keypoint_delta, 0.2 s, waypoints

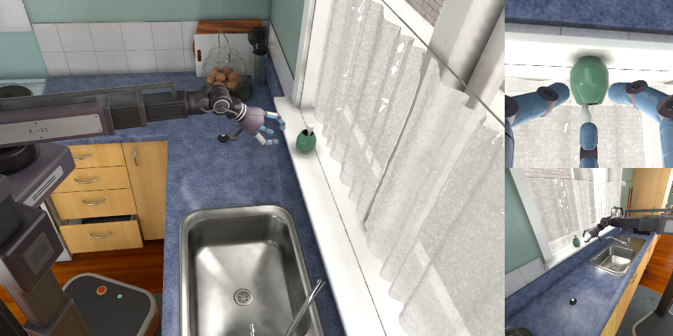R 112 824 1052, 74 64 20, 8 -39 92, 41, tips 0 -28 147, 25 14 146, -25 14 146. Camera 2045, 3 68 73, 100 -4 0

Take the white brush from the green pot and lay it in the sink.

R504492501499502495499500504t500500500i501500500m499500500
